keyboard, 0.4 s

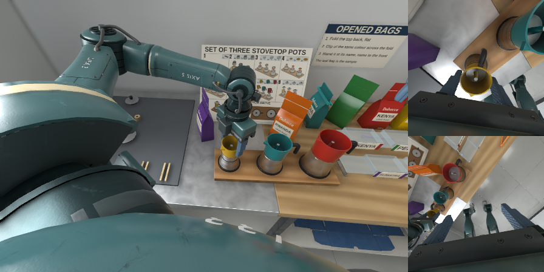R 355 159 199, 0 100 0, 71 0 -71, 110. L 85 421 358, 1 100 1, 53 0 -85, 63. Base. Head 45 47. Camera 535, 0 73 68, 100 0 0

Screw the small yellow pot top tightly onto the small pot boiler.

L> f2 e2 x10
